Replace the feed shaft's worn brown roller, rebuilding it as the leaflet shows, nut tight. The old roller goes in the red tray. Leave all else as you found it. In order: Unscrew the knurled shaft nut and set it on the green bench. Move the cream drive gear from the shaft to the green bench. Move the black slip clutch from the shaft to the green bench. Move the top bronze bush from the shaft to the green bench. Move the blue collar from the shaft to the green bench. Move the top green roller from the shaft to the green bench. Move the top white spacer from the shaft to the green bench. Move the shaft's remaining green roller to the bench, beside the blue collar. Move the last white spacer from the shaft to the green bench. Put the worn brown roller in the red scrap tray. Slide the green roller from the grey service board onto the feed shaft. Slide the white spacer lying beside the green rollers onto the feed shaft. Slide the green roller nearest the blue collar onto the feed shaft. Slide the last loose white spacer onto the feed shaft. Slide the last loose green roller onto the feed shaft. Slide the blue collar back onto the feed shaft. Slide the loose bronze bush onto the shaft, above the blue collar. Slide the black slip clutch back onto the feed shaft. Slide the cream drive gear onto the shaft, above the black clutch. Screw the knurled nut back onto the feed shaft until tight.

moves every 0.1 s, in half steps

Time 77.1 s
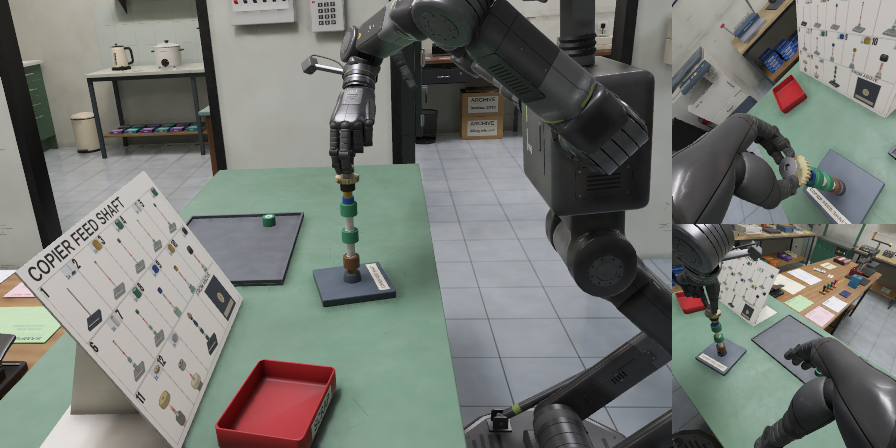C521 R528555596513591460405500469096t515488623i521606624m504606625r487607622l472604602e593548674 L501577518499600499525501597020t514471624i524436625m506436625r490458556l478458551e542509475

hold
hold
hold
L500494500
L500488500
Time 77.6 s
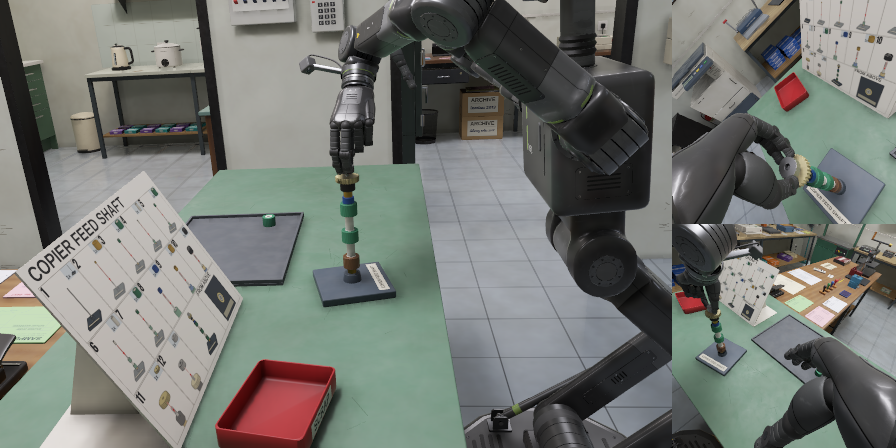C521 R528555596513591460405500469096t515488623i521606624m504606625r487607622l472604602e593548674 L501577518500600500524500597020t514471624i524436625m506436625r490458556l478458551e541509476

L500482500
L502478498t502489497i499506498m500503499r500499499
L502476498t502487496i499507498m500504498
L502476498t502491498i499505499m500502499
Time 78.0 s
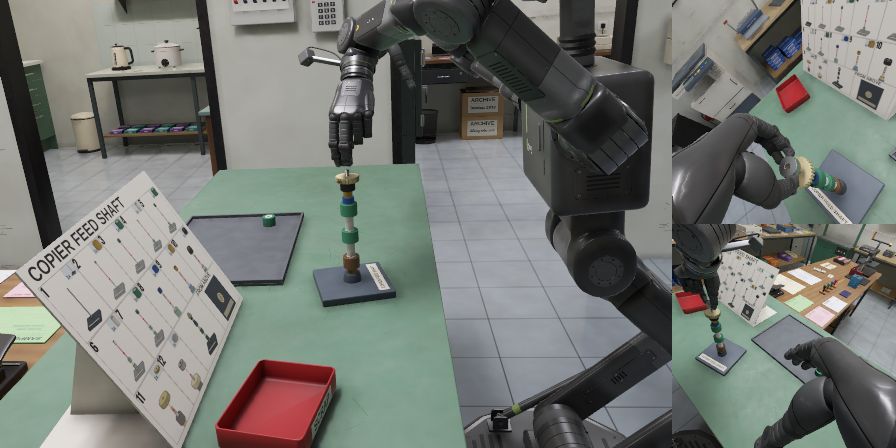C521 R528555596513591460405500469096t515488623i521606624m504606625r487607622l472604602e593548674 L501574518500600500524500597020t515471624i524436625m506436625r490457556l478458550e542508475

L502484498
Lm500503499
Lt501492498i499507498
hold
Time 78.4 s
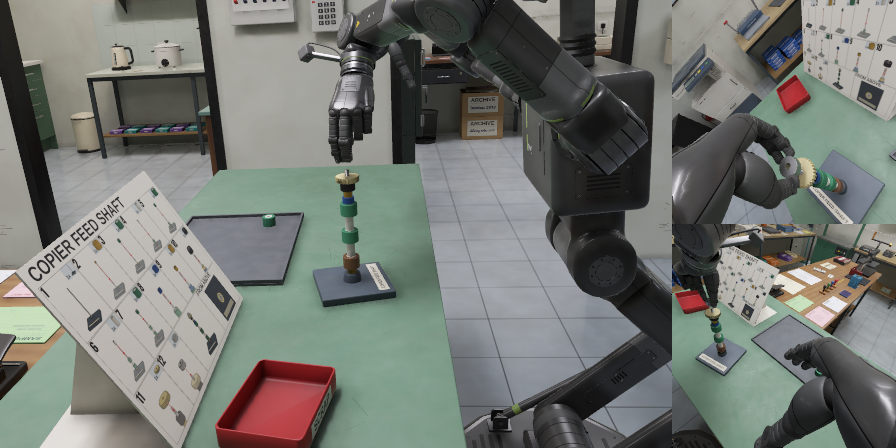C521 R528555596513591460405500469096t515488623i521606624m504606625r487607622l472604602e593548674 L501572519500600500524500597021t516471624i524435626m506436625r490457555l478458550e543508475

hold
L503498496500516500500
L503498496500534500500e510492480
L503496496500560500500
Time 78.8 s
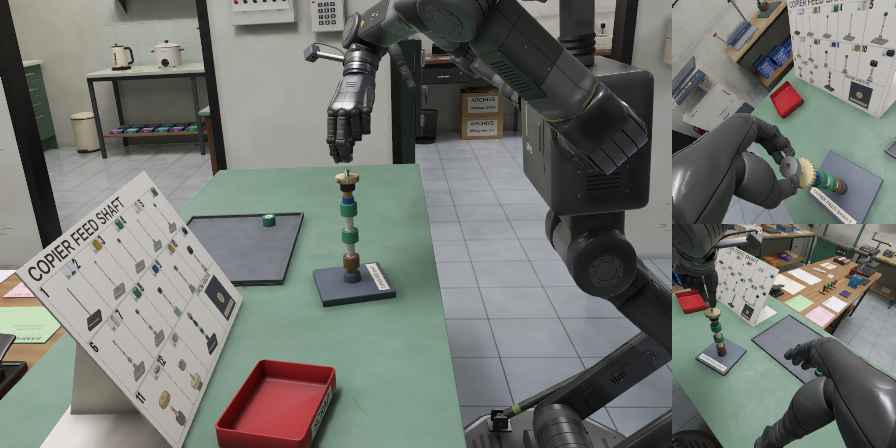C521 R528555596513591460405500469096t515488623i521606624m504606625r487607622l472604602e593548674 L501572518500600500538500593021t515471624i524435626m506436625r490457555l478458550e543507473

L503498496500576500500
L503498496500572500500t500491497i498506498
L503498494500554502500t500489497i498507498m500504499
L509496485502534502500t501488497
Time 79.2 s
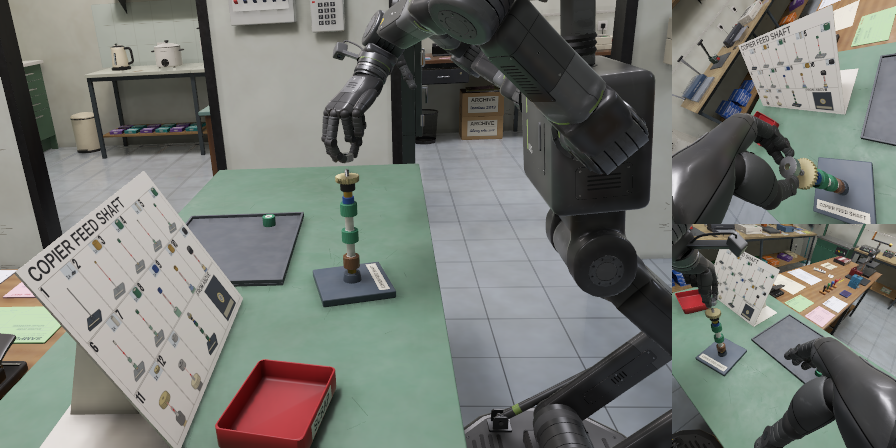C521 R528555596513591460405500469096t515488623i521606624m504606625r487607622l472604602e593548674 L501572518500600500573500568020t515471624i524435625m506436625r490457555l478458550e546508463

L518496471502522500500t501491498i499506499m500503499e522500451
L529498446500522500500e532504427
L538504428500530500500t501492498e543514404
L541518424500536500500i499506498
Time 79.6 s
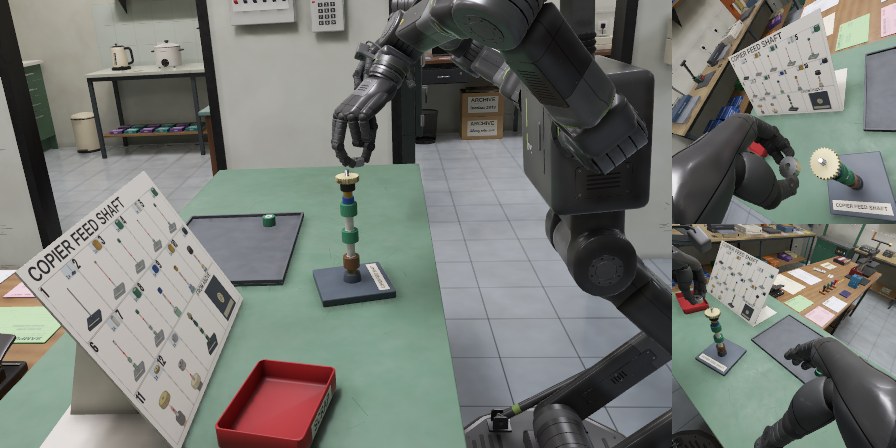C521 R528555596513591460405500469096t515488623i521606624m504606625r487607622l472604602e593548674 L507572508500600500584500554021t515471624i524435626m506436625r490457555l478458550e551509450

L537532432500538500500t501490498i499507498
L530548447500538500500t501488497m500504498
L524560458500538498500t501487496i499508497m500505498
L519570467500538498500
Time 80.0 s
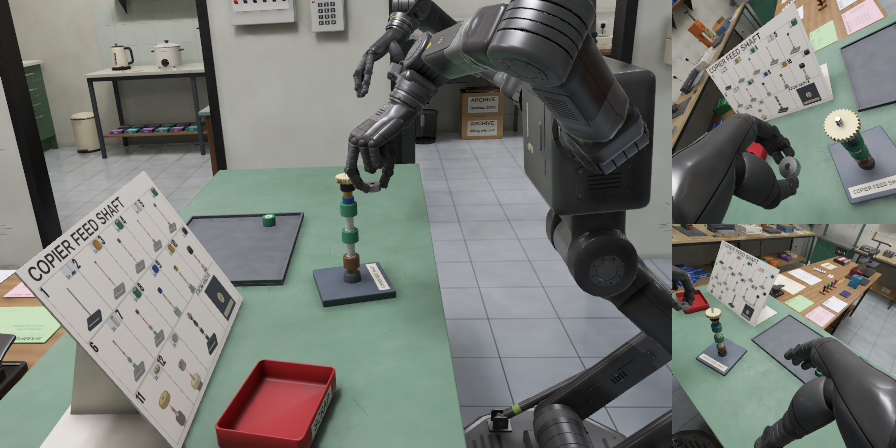C521 R528555596513591460405500469096t515488623i521606624m504606625r487607622l472604602e594548674 L512582498500600500595500531020t514471624i524436625m506436625r490457555l478458550e558519432

L513576472500538500500i499508498e519562441
L515578474500538500500t501492498i499505499m500502499
L515578474500540500500t501491498i499506499m500503499
L515578472500540500500t502490498i498507498m500504499e530592440
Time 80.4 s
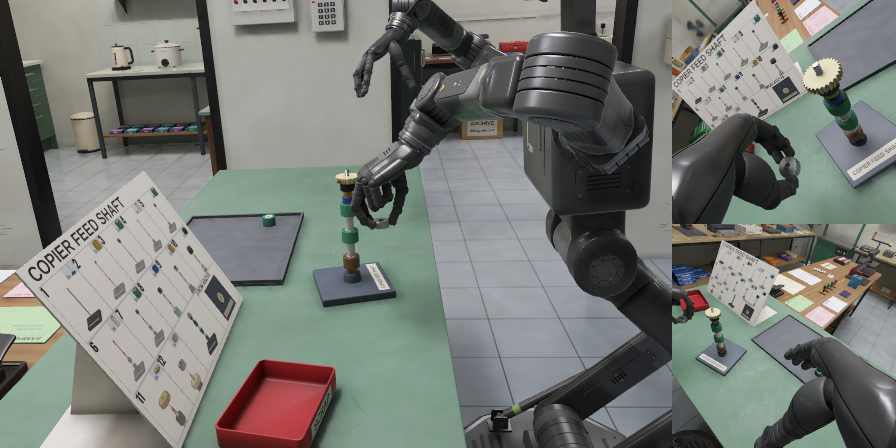C521 R528555596513591460405500469096t515488623i521606624m504606625r487607622l472604602e593548674 L515597493500600500600500505020t514471624i524435626m506435625r490457555l478458550e562531421

L515580472500538500500t502488497i498508498e536600440
L513588474502536500500m500505498e540602449
L512598478502532500500e538592460
L509608483500524500500e521574475
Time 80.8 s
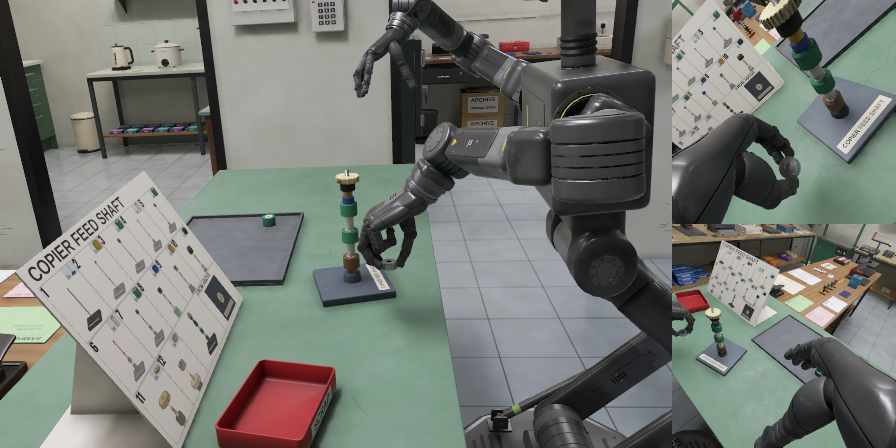C521 R528555596513591460405500469096t515488623i521606624m504606625r487607622l472604602e593548674 L517615488500600500598500482020t515471624i524435626m506436625r490457555l478458550e568550411

Re498500500 L506608491500514502500t501487497e504560491
L501594496e492544499
L500576498500502500500
L500550500
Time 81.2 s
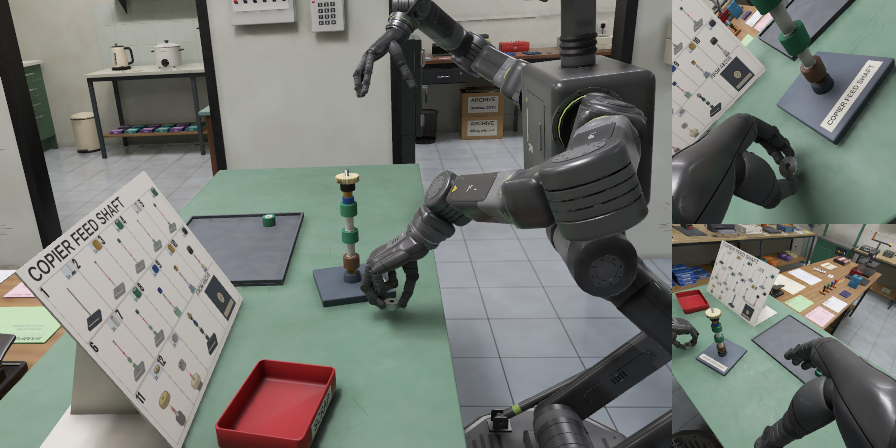C521 R528555596513591460405500469096t515488623i521606624m504606625r487607622l472604602e593548674 L518633487500600500597500478020t515471624i524435626m506436625r490457555l478458550e568559411

L502530500t501490497i499506498m500503499
L500512500t500497499i500502499m500501499
L500504500t500501500i500499500m500499500
Lt500501500i500499500m500499500
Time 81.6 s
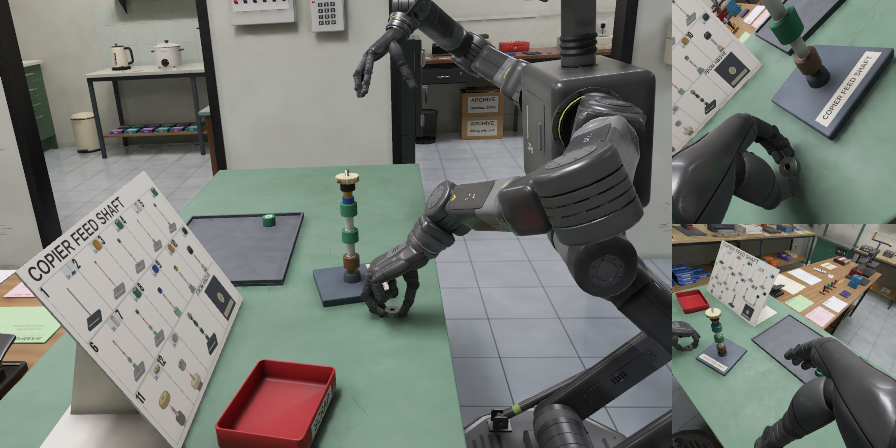C521 R528555596513591460405500469096t515488623i521606624m504606625r487607622l472604602e593548674 L518636488500600500597500478022t514472624i524435625m506435624r490457555l478458550e566561411

Lt500501500i500498500m500498500
Lt500502500i500497500m500497500
Lt500506500i500492500m500494500r500501501l500501501
Lt501508500i500490500m500494500r500501502l501503503
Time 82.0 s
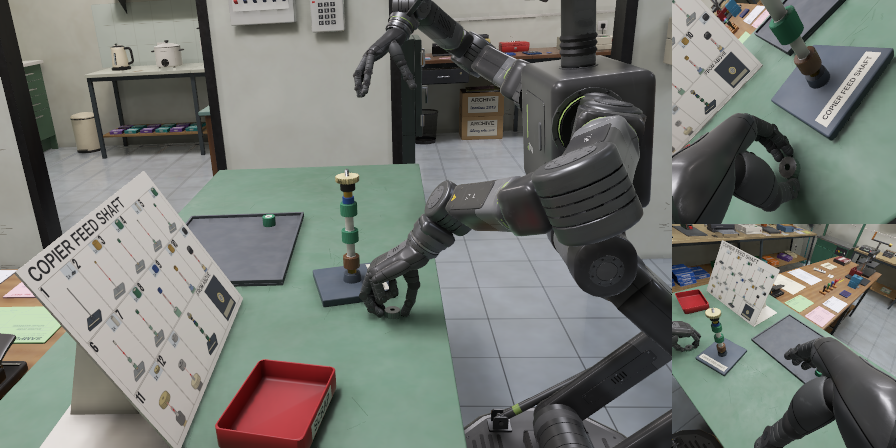C521 R528555596513591460405500469096t515488623i521606624m504606625r487607622l472604602e593548674 L518636488500600500597500478031t514476624i524430625m506430625r490458556l478459551e566561411

Lt501508500i500491500m500496501r500500505l500501504
Lt501503500m500498501r500501504l501501506
Lt500499500r500501507l501501505
L500498500m500499500l500500503
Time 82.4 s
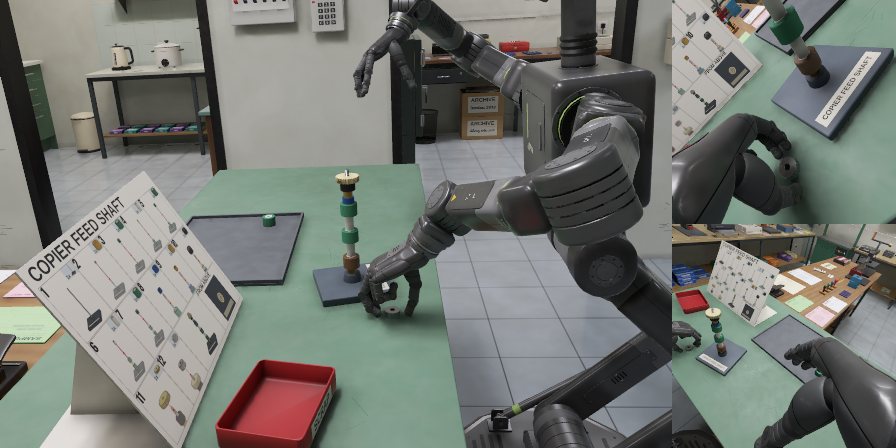C521 R528555596513591460405500469096t515488623i521606624m504606625r487607622l472604602e593548674 L518636488500600500597500478041t515481624i524423625m506428625r490459562l479461557e566561411

Li500502500r500501504l500500502
L500494500i500503500r500500502l500500502
L500492500i500503500r500500501l501500501
Li500502500l501500501
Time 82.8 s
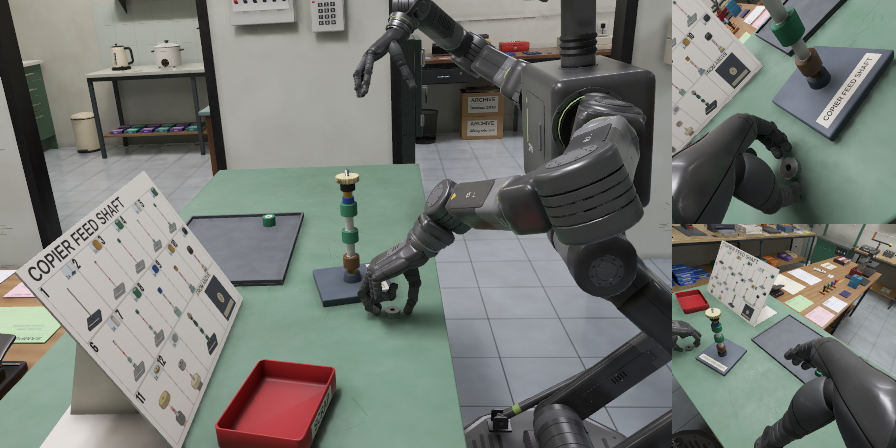C521 R528555596513591460405500469096t515488623i521606624m504606625r487607622l472604602e593548674 L518635488500600500597500478038t515480624i524426625m506427625r490459566l478461559e567560411

hold
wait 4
L500500502
hold
hold
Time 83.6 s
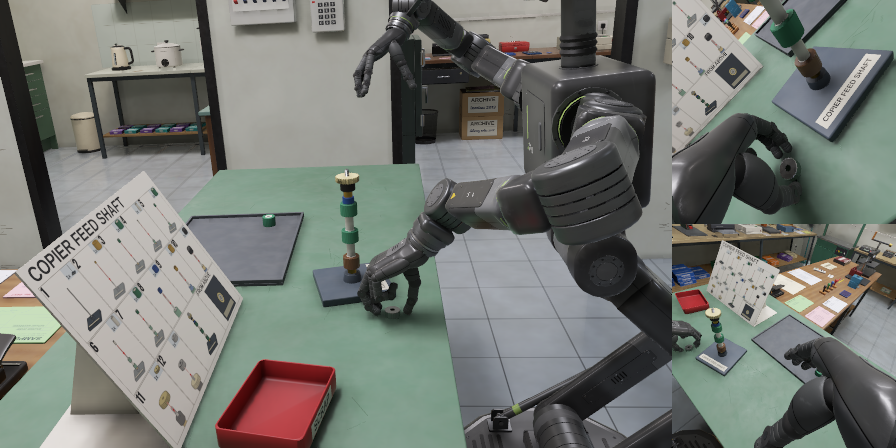C521 R528555596513591460405500469096t515488623i521606624m504606625r487607622l472604602e593548674 L518635488500600500597500478038t515480624i524427625m506427625r490459566l479461560e566560411

hold
L500482500
L500466500
L500454500
L502456500
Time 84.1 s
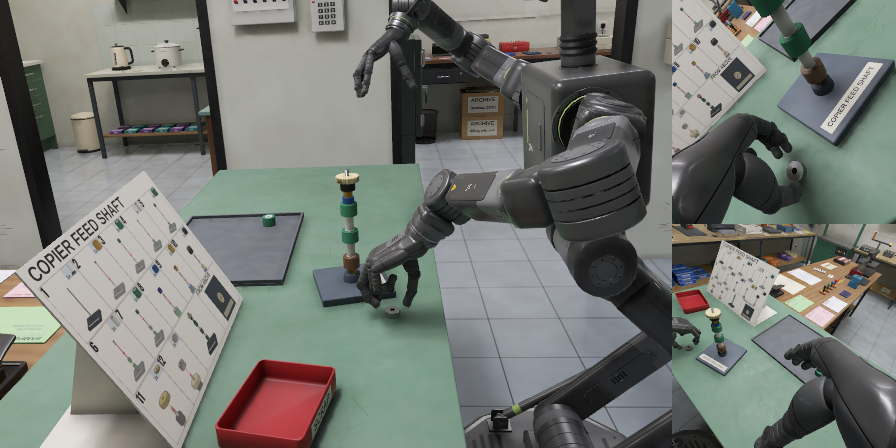C521 R528555596513591460405500469096t515488623i521606624m504606625r487607622l472604602e593548674 L517631488500600500598500478038t515480624i524427625m506427625r490459566l479461560e568559411

L502470500
hold
hold
hold
Lt500501500i500498500m500501500
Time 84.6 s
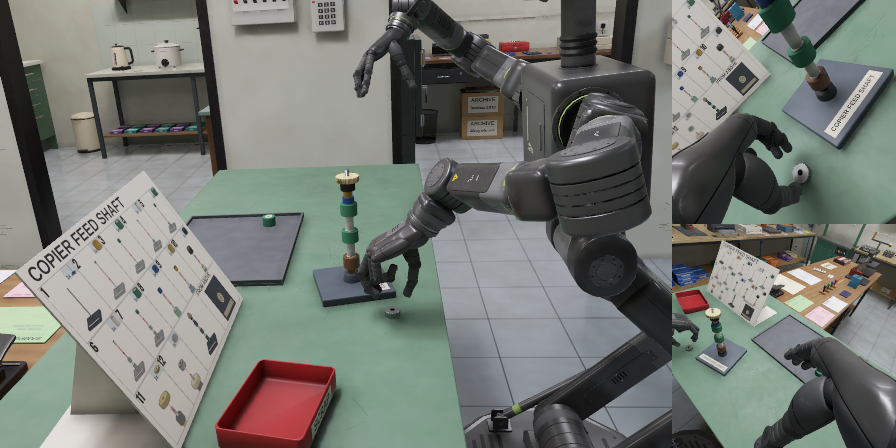C521 R528555596513591460405500469096t515488623i521606624m504606625r487607622l472604602e593548674 L518626488500600500597500478038t515480624i524427625m506427625r490459566l479461560e569558410

Lt500508502i499490502m499508497
Lt500519502i496479502m499522479
Lt500527499i495473499m500528460
Lt500524497i494479496m501519456
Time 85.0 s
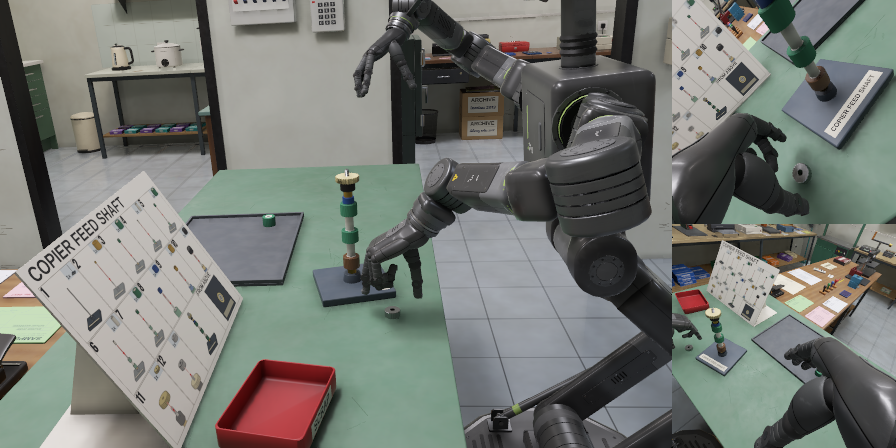C521 R528555596513591460405500469096t515488623i521606624m504606625r487607622l472604602e593548674 L518626488500600500597500478059t515502625i519401626m505454594r490459566l479461560e569558410

Li495489497m501507473
Lm501502491
Lm500500497
hold
hold
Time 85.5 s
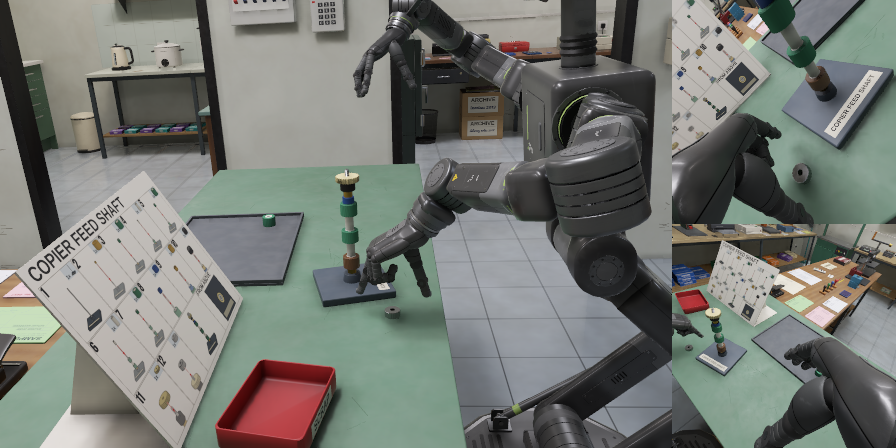C521 R528555596513591460405500469096t515488623i521606624m504606625r487607622l472604602e593548674 L518627488500600500597500478071t515512623i516396624m506457576r490459566l479461560e569558410

hold
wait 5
L497484504t500491501i499505501
L495466507t500485501i499510501
Re502500500 L491438517t500485501i500512500e491472506
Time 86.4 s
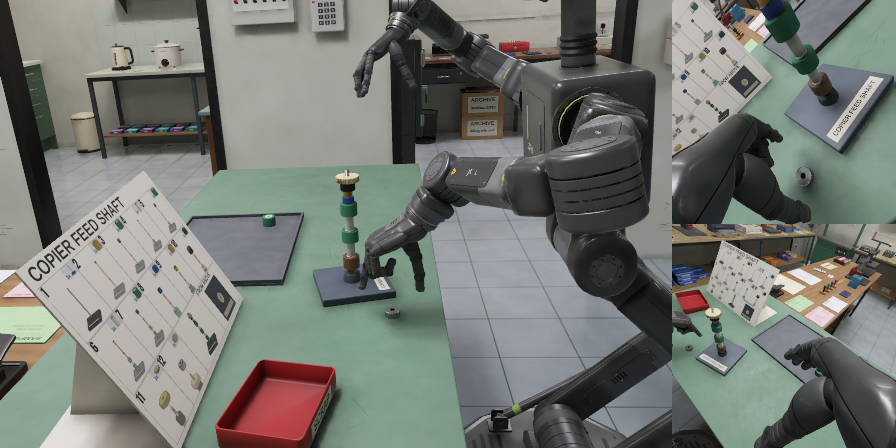C521 R528555596513591460405500469096t515488623i521606624m504606625r487607622l472604602e593548674 L517623489500600500597500478055t515501624i515405626m506457575r490459566l479461560e568557410

L488416522t500488500e486462510
L487398528t500494500i500508499e481452515
L484392530500500500500t500493500e478450520
L484390530t500494500i500506500e480444521
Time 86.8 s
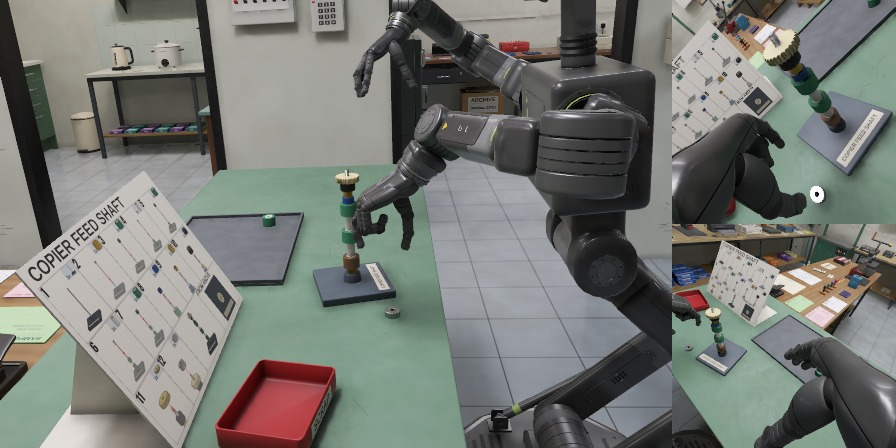C521 R528555596513591460405500469096t515488623i521606624m504606625r487607622l472604602e594547674 L515606493500600500597500478042t515492624i515414625m506457575r490459566l479461560e565549413

L484392530t500497500
L484392530t500493500i500508500m500500498r500500499l500500499
L484394532t500501500i500502500m500500499r500501500l500501500
L478400543t500495500i500506500m500500499r500500499l500500499
